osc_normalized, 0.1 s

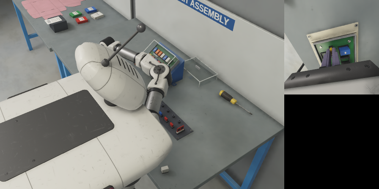R 438 579 47, 0 0 -100, 100 0 0, 6. Base. Camera -74 -536 1044, 39 62 -68, 84 -55 -1

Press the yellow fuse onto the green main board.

[0.000, 0.000, 0.000, 0.004, -0.003, -0.006, 0.62, 0.000, 0.000, 0.000]
